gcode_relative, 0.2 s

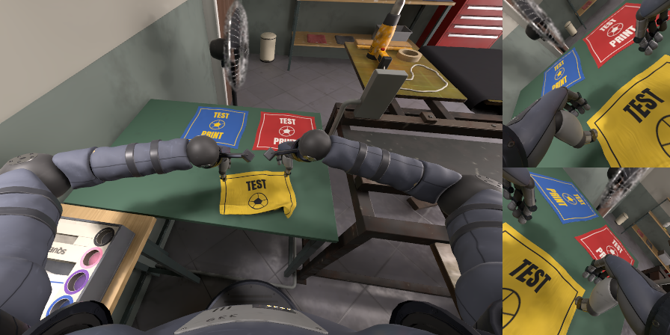R 523 -113 48, -5 -1 -100, 98 21 -5, 40, tips 15 19 124, 21 74 125, 4 75 125, -12 75 121, -28 77 109. L 506 88 47, -5 0 -100, -100 6 5, 41, tips 15 -19 125, 21 -75 126, 4 -75 125, -12 -75 122, -28 -77 109. Base. Head 0 52. Camera 125 0 557, 62 0 -79, 0 -100 0

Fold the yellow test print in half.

T1 G91 G1 X0.9 Y-0.2 Z-2.9 A0.0 B0.0 C0.0 S40.6
T2 G91 G1 X1.0 Y-0.2 Z-3.0 A0.0 B0.0 C0.0 S40.8
